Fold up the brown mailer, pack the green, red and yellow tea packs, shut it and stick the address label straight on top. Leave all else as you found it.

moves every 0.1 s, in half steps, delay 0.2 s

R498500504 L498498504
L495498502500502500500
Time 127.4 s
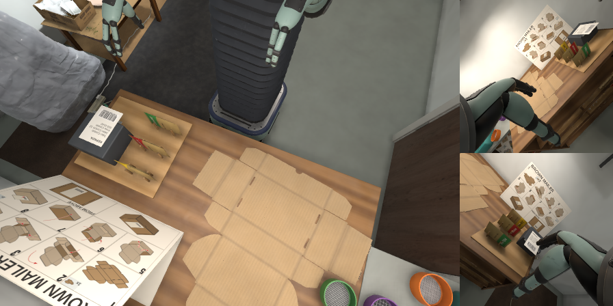C570 R436608364500600500455500411081t513490603i518589604m503590605e451611443 L525600350500600500545500589080t513510603i518411604m503410605e555615407

L485498500496512498500
L469498496492528499500
L455500495488546497500e554500451
L442502498487562495500e572494434
L440510504490574494500e584484420
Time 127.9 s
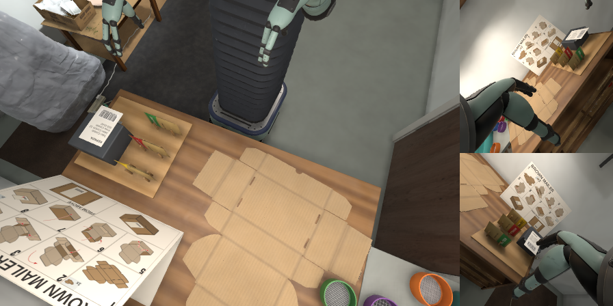C570 R435608365500600500455500411081t513490603i518589604m503590605e451611443 L522599349501600497554502584080t513510603i518411604m503410605e557615404

L447518509492582493500e598472412
L463528511497584492500e607456407
L484532508503580493500e613438408
L506532502511568494500e613422414
L525526491516554498500e610408426
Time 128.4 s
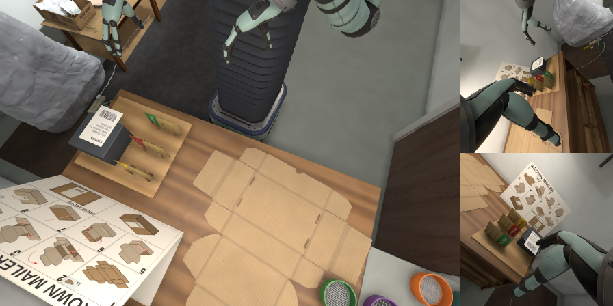C570 R435609364500600500455500411081t513490603i518589604m503590605e451611443 L508605349503599487597500523080t513510603i518411604m503410605e577609382

L538514475517540500500e604400441
L546500460516522504500e593396456
L547490452512510507500e583400471
L544484449507500509500e569412485
L537480450503494508500e554428494
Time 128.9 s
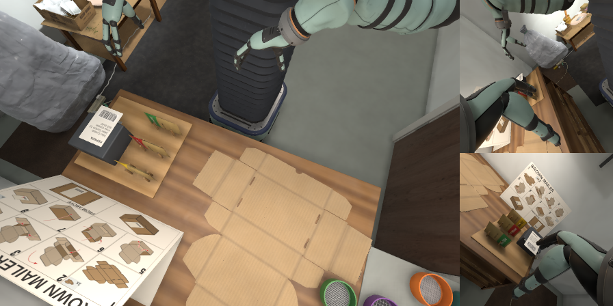C570 R436608364500600500455500411081t513490603i518589604m503590605e451611443 L517609343501600498599499484080t513510603i518411604m503410605e602584362

L528482462501494507500e539448501
L515488480500496504500e527472507
L504496495e515488506
hold
hold
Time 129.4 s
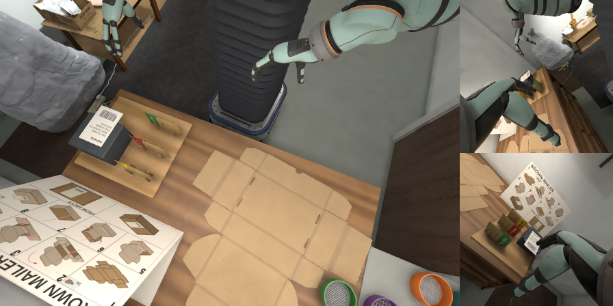C570 R436608364500600500455500411081t513490603i518589604m503590605e451611443 L525605333495600501599505488080t513510603i518411604m503410605e613567359

hold
hold
L498498506
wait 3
R499500502500498500500
R498500499499488502500
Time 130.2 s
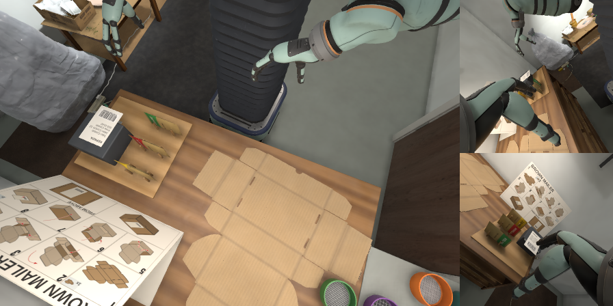C570 R435608365500600500455500411081t513490603i518589604m503590605e451611444 L525605333495600501599505488080t513510603i518411604m503410605e613566359

R497502497500472504500e466494504
R496506498500454506500e440488515
R496510505501438509500e419480525 L496498505
R494510515501428507500e401468531
R489510526503422503500e390454537
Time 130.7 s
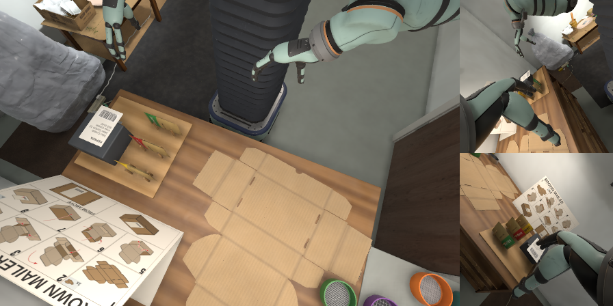C570 R435609364495600500480499402081t513490603i518589604m503590605e443609446 L525605333495600501599505488080t513510603i518411604m503410605e613566359

R483508541504422500500e387438545
R476502553504428495500e392424549
R472492558502438490500e404416550
R470484557501450487500e418412547
R468478552499464487500e434416540
